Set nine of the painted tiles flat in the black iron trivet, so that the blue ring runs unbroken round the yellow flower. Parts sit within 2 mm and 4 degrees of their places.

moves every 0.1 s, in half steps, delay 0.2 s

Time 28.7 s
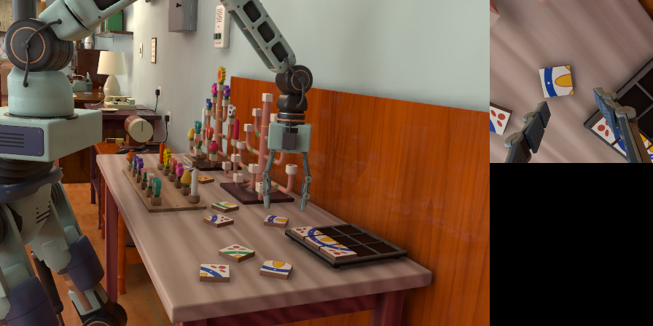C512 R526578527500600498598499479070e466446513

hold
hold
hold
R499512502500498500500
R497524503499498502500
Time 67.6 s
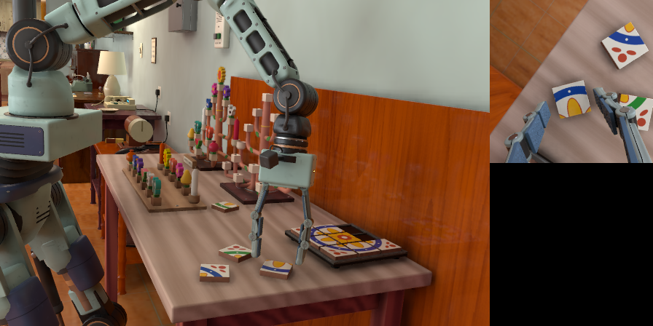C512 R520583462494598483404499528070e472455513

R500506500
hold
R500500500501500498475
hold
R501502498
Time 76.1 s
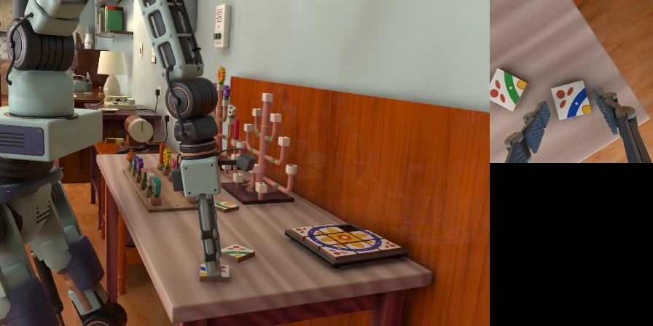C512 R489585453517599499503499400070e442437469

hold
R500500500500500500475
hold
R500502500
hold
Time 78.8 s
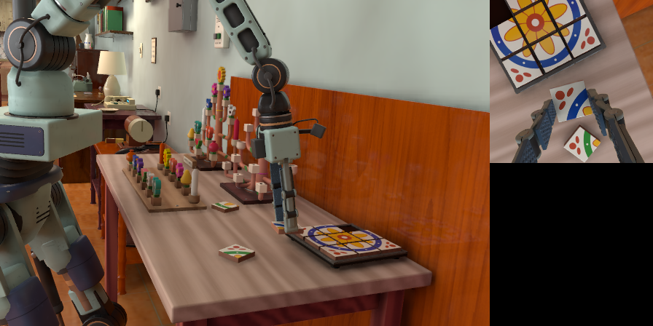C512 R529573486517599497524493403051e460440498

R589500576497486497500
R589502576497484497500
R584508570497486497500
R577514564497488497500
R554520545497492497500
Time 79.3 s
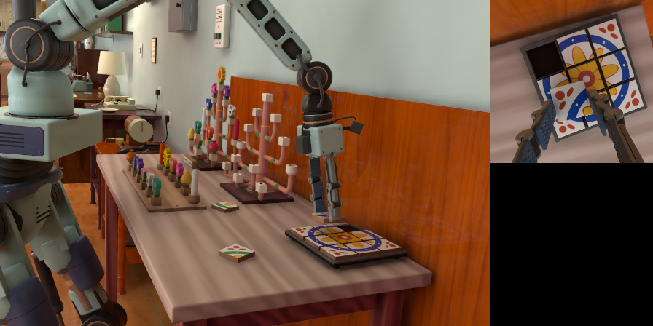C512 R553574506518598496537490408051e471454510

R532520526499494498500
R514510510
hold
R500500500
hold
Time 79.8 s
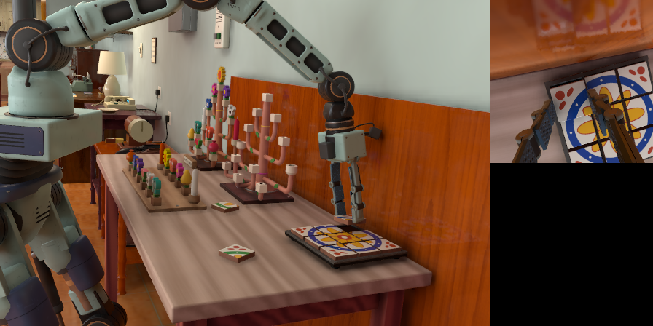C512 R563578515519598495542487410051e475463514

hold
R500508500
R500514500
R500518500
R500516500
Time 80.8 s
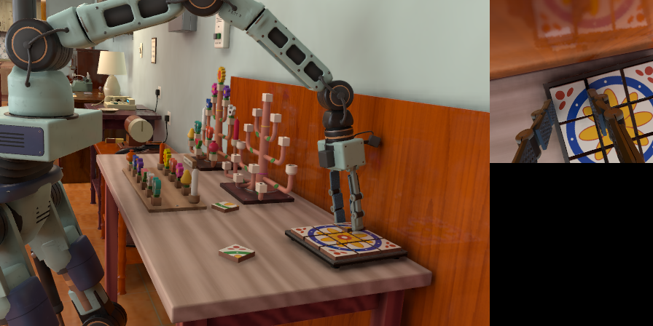C512 R563583515519598496542488410051e476466514

R500502500500500500510
R500500500500500500509
hold
hold
hold
hold
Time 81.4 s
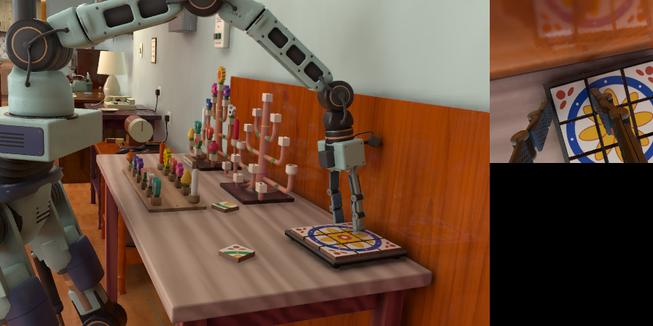C512 R563583515519598496542488410060e476466514

hold
R498482499
R492460500500500500510
R473436500502500507500
R452420499503500518500
R438412499504500522500
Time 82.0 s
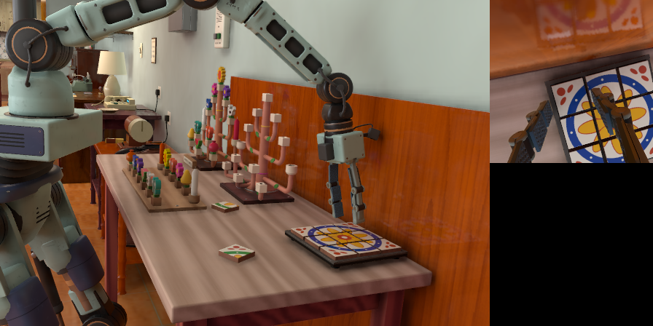C512 R562577515519598496542488410068e475462514

R434416500504500522500
R444436500505500520500
R461458499504500516500
R480482498
hold
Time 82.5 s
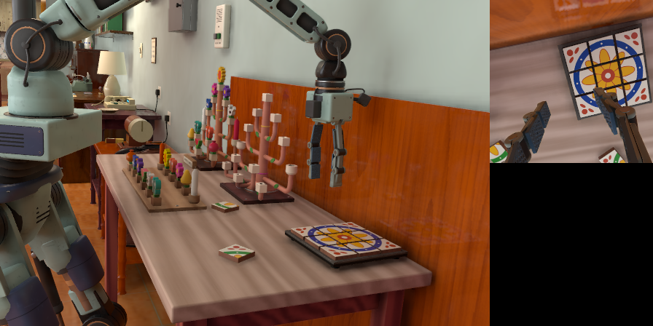C512 R546556515502600500543499410070e466447510

hold
R502500501
hold
hold
hold
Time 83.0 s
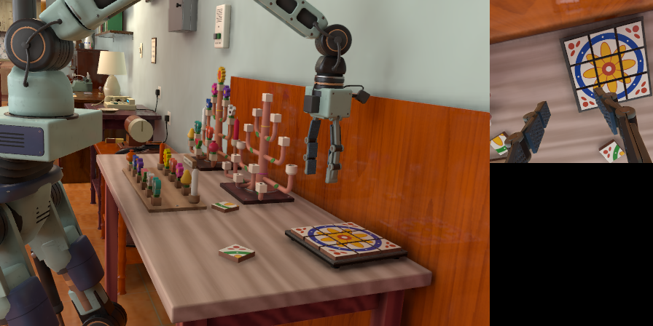C512 R545555515500600500543500410070e466447510

hold
hold
hold
hold
hold
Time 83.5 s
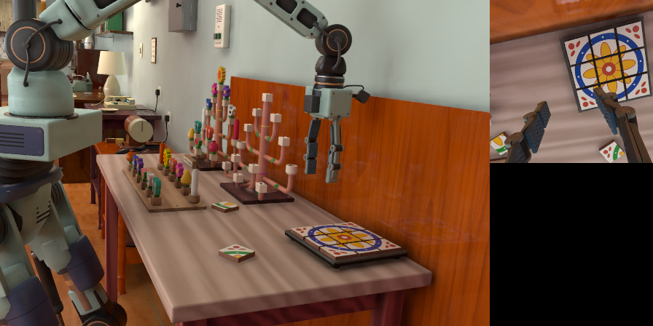C512 R545555515500600500543500410070e466447510

hold
hold
hold
hold
hold
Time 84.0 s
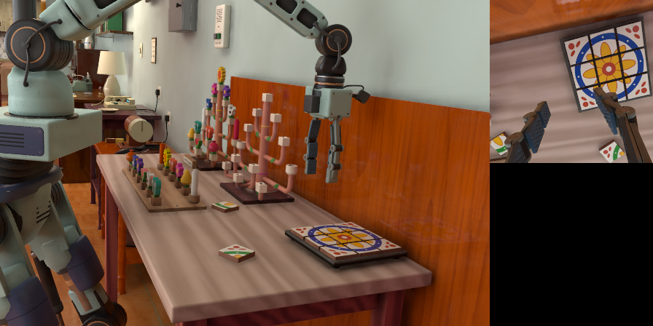C512 R545555515500600500543500410070e466447510

done
